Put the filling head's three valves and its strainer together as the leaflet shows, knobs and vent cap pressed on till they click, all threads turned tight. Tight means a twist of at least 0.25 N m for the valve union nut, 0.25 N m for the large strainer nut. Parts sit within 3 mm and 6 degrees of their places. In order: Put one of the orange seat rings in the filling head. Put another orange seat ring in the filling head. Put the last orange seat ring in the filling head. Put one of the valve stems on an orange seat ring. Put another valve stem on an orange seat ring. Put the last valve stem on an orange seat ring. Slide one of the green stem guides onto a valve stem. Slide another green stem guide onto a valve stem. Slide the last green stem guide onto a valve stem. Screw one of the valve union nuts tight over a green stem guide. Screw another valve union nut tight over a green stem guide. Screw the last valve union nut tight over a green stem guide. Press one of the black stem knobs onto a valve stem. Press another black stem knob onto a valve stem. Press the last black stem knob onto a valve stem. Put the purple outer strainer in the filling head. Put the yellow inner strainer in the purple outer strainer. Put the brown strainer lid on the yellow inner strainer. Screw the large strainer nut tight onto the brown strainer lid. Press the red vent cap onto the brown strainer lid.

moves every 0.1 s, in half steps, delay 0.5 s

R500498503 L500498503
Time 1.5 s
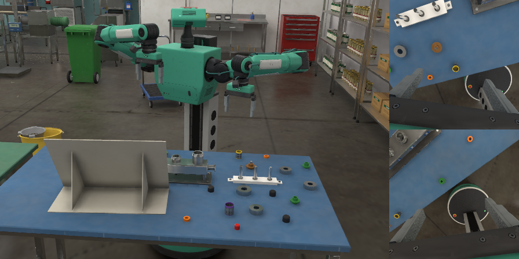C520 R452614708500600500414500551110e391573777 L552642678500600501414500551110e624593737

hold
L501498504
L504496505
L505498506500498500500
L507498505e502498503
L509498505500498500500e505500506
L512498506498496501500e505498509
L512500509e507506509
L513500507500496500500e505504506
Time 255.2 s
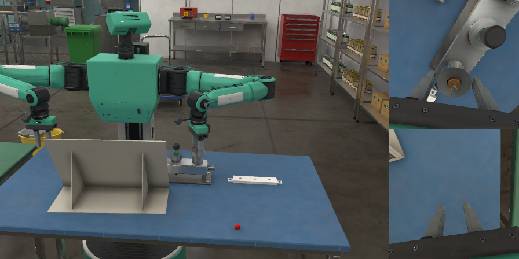C520 R347671647500600500400500508033e268606696 L508672640500600500459500591067e581616698

L500498503498390501500
L500498503500388500500e499496498
L500498500500388500500
L498498501498388501500
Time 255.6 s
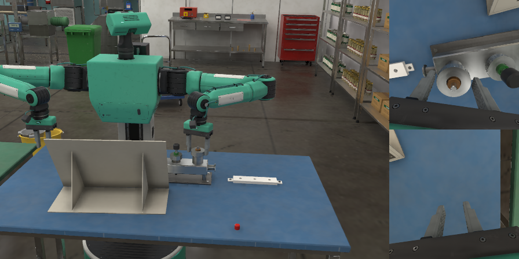C520 R347671647500600500400500508033e268606696 L508672640500600500405500532067e580615698

L500500503498388501500
L500498503501398502500
L500498503501410502500
L498498501500446500500e499494498
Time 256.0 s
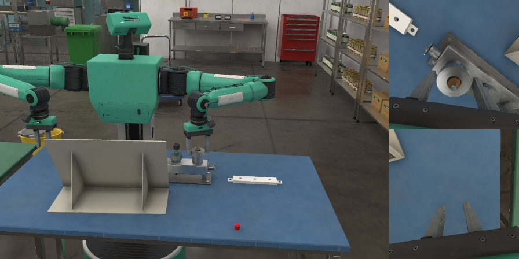C520 R347671647500600500400500508033e268606696 L508672640500600500412500452067e581616698

Re502510496
hold
L500498503500500500500
L501498502
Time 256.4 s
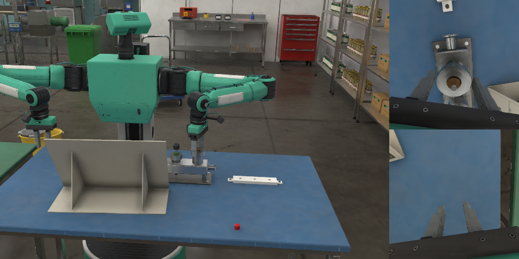C520 R347671647500600500400500508033e268606696 L508672640500600500472500404067e581616698

hold
hold
hold
hold
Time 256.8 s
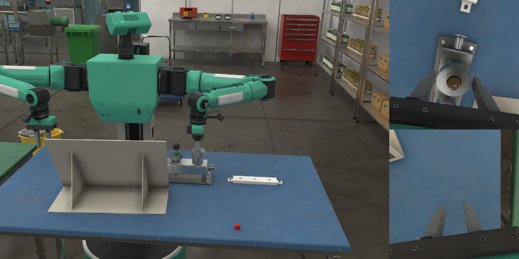C520 R347671647500600500400500508033e268607695 L508672640500600501496501400067e580615698

hold
L500500503498500501475
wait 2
L501498502499500498500
L501498502499518498500
L501498502499548498500
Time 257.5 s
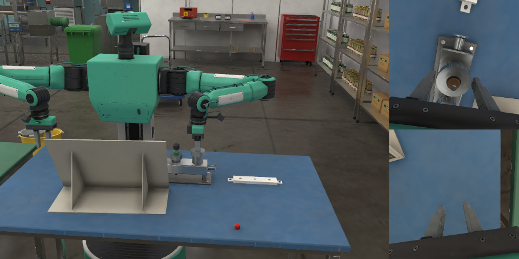C520 R347671647500600500400500508033e268607696 L508672640500600500496500400067e581615698

L501498502500578500500
L501498502499596498500
L501498502499608498500
Re502500499 L501498502499612498500e499494496
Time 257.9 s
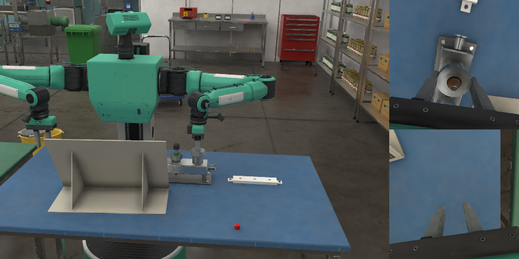C520 R347671647500600500400500508033e268607696 L508672640500600500496500400056e581615698

L501498502499614498500
L500498500499612498500
L500498500499614498500
L500498500499612498500
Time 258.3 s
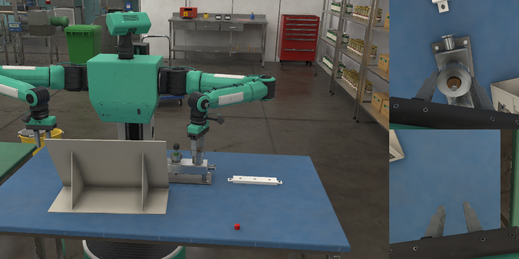C520 R347671647500600500400500508033e268607696 L508672640500600500448500414056e581616698

L501498502499614498500
L501498502499614498500
L501498502499612498500e498496497
L500498500499614498500
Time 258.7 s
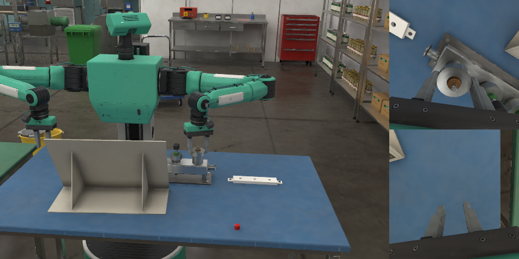C520 R347671647500600500400500508033e268607696 L508673640500600500402500479056e581615699

L500498500499612498500
L500498500499612498500
L500498500499612498500
L500498500497612500500
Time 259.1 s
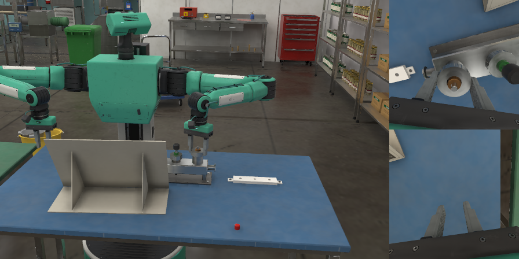C520 R347671647500600500400500508033e268607696 L508673640499600501418499557056e581616699

Re502498499 L500498500497614500500e499494498
L501498502497612500500
L500498500497614500500
L500498500497614500500
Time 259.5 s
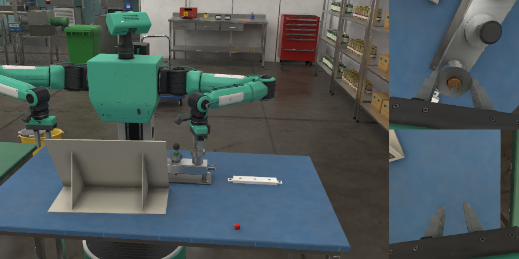C520 R347671648500600500400500508033e268607696 L508673640500600501487499599056e581616698

L500498500497612500500
L501498502497614500500
L501498502497608500500
L501498502500600500500e498494501
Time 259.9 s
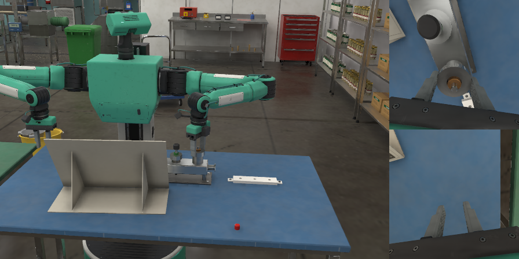C520 R347672647500600500400500508033e268606696 L508673640500600501563499578056e581615698

L501498502500572500500
L501498502500536500500
hold
hold
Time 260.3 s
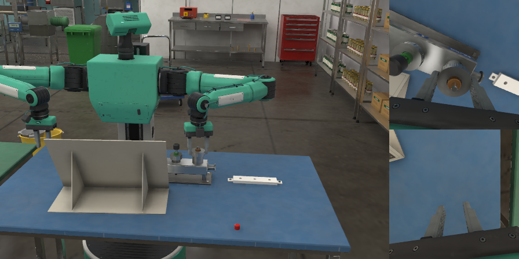C520 R347671647500600500400500508033e268606696 L508673640500600500600500507056e581616698

L501498502500500500511
hold
hold
hold
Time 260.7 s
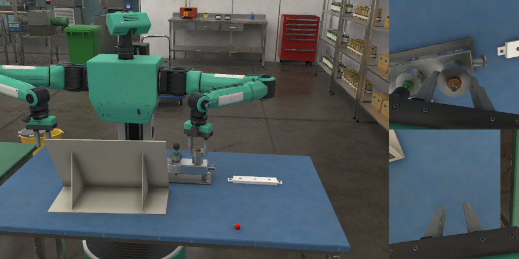C520 R347671647500600500400500508033e268606696 L508673640500600500590500456056e581615698

L497498502500494500500
L498498501500466500500
L500498503500434500500
L500498503500406500500
